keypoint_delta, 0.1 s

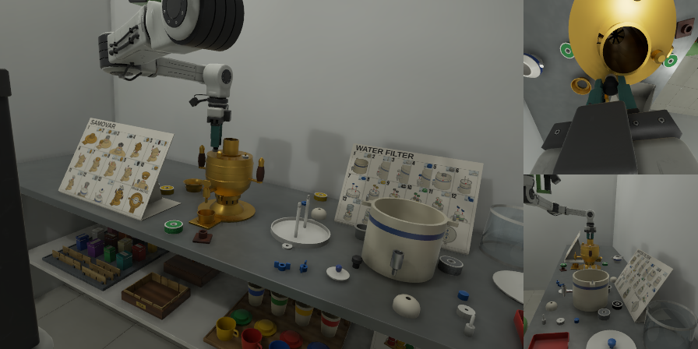R -140 229 1126, 1 100 0, -8 0 -100, 26. Base. Camera 469, 2 28 96, 100 -9 0

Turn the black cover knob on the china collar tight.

R501504500502500473494500528 B500500500
